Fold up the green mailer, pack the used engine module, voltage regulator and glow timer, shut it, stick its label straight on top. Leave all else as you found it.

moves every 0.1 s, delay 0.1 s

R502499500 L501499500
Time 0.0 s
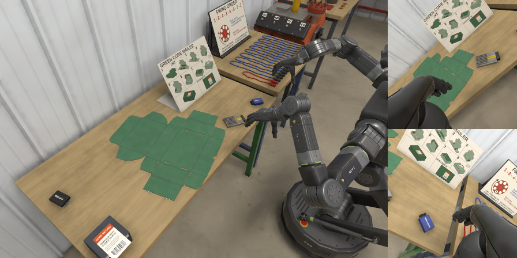C545 R617697540500600500426500568096t515488623i521606624m504606625r487607622l472604602e698669569 L572695443500600500574500432096t515512623i521394624m504394625r487393622l472396602e606690364

B501502501
B505508504
L501498500 B511516509
B517525514
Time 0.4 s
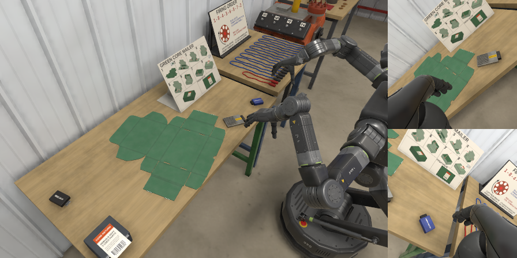C545 R612697538500600500425500566096t515488623i521606624m504606625r487607622l472604602e693669568 L568694439500600500575500434096t515512623i521394624m504394625r487393622l472396602e603690361

B522533518
R497500499 L498501499 B526540522
B529545525
B533551528
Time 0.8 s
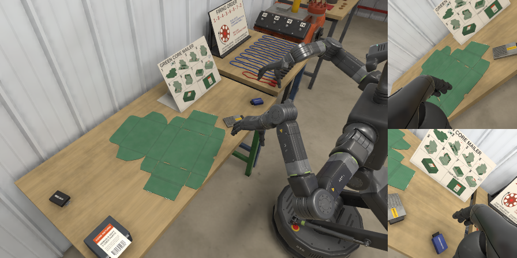C545 R590697527500600500422500562096t515488623i521606624m504606625r487607622l472604602e668669561 L551695427500600500578500438096t515512623i521394624m504394625r487393622l472396602e591690350

B535554530
B537559533
B538560533
B538560533
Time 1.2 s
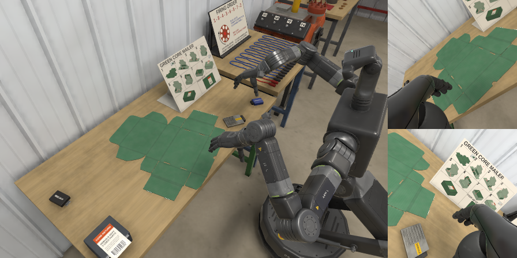C545 R551697505501600500416500554096t515488623i521606624m504606625r487607622l472604602e631669549 L523695401500600500584500446096t515512623i521394624m504394625r487393622l472396602e573690331

B538560533
B537558532
B536556531
B532550528
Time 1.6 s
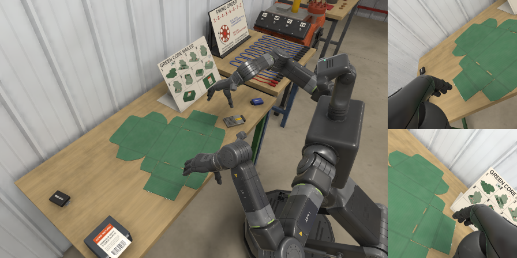C545 R523697484501600500412500547096t515488623i521606624m504606625r487607622l472604602e594668533 L504695378500600500589500453096t515512623i521394624m504394625r487393622l472396602e557690311

B529545525
B526539522
B521532518
B516525514
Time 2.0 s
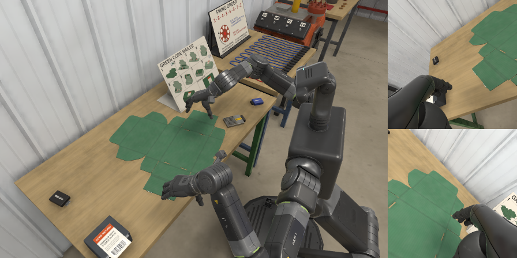C545 R502697467501600500409500541096t515488623i521606624m504606625r487607622l472604602e570669520 L490695360500600500591500459096t515512623i521394624m504394625r487393622l472396602e548690295

B511517509
B506508505
hold
hold
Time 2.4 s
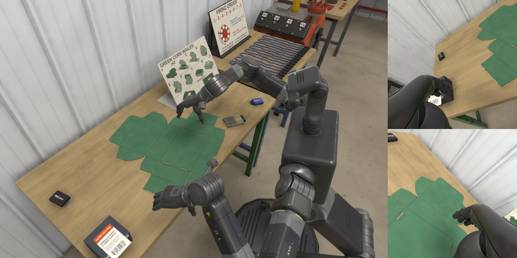C545 R497697462500600500408500539096t515488623i521606624m504606625r487607622l472604602e563669516 L486695355500600500592500461096t515512623i521394624m504394625r487393622l472396602e545690291

hold
hold
hold
hold
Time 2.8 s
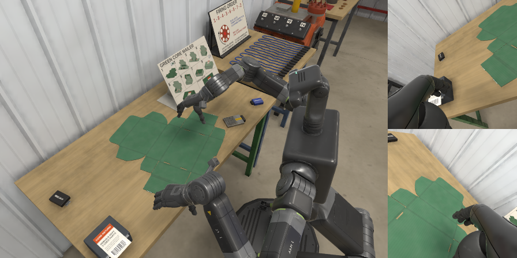C545 R496697462500600500408500539096t515488623i521606624m504606625r487607622l472604602e563669516 L486695354500600500592500461096t515512623i521394624m504394625r487393622l472396602e545690291

hold
hold
hold
hold
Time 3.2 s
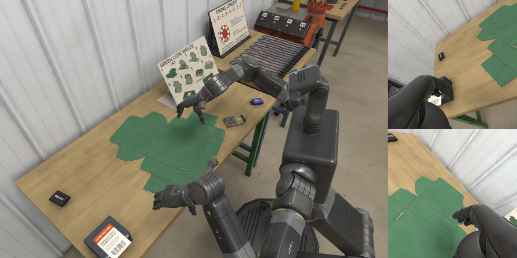C545 R497697462500600500408500539096t515488623i521606624m504606625r487607622l472604602e563669516 L486695354500600500592500461096t515512623i521394624m504394625r487393622l472396602e545690291

R501497500 L501497500
R502490500e503488498 L502491500e502492499
R503481500500500501500e508475497 L503481500500500501500e507477497
R504472500e510466495 L504472500e515458493
R503471500e509466494 L503471501e523440490
